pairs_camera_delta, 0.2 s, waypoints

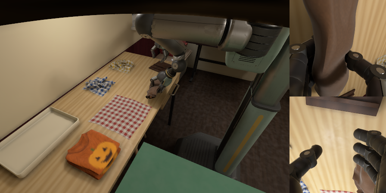R 98 -276 1152, -13 71 69, 88 40 -25, 48, tips 0 -34 145, 23 32 146, 0 32 147, -23 32 146. L 59 -55 1008, -51 47 72, -74 -66 -10, 6, tips 0 13 144, 23 -10 146, 0 -11 146, -23 -10 146. Base. Camera 1446, 1 -77 -64

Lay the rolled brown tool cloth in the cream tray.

R: position x=+0 y=+0 z=+0 rotation rx=+0.0 ry=+0.0 rz=+0.0 grip=+1 thumb thumb_x=+0 thumb_y=+0 thumb_z=+0 index index_x=+0 index_y=+0 index_z=+0 middle middle_x=+0 middle_y=+0 middle_z=+0 ring ring_x=+0 ring_y=+0 ring_z=+0 | L: position x=-14 y=-11 z=-6 rotation rx=+0.2 ry=-0.3 rz=+0.2 grip=-6 thumb thumb_x=+0 thumb_y=-2 thumb_z=-1 index index_x=+0 index_y=+0 index_z=-1 middle middle_x=+0 middle_y=+2 middle_z=-1 ring ring_x=+0 ring_y=+1 ring_z=-1
